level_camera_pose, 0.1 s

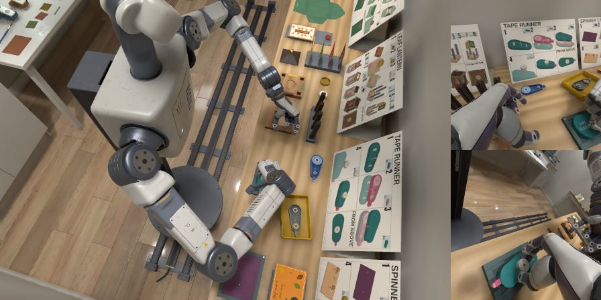R 151 1094 431, 7 100 1, -26 1 97, 20, tips 15 29 124, 24 63 124, 7 64 125, -10 42 56, -22 42 51. L 239 1026 611, -12 83 -55, -97 3 25, 39, tips 15 -10 124, 15 -84 125, 6 -44 74, -10 -40 66, -21 -39 59. Base. Camera 1942, 0 89 45, 100 0 0
R538773358507600501474501597020t500500500i500500500m500500500r500500500l500500500 L560756403488583445403503525039t500500500i500500500m500500500r500500500l500500500 B500500500

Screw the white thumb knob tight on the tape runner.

R537774358508600500504500600005t501515496i499492498m500496499 Li500499500
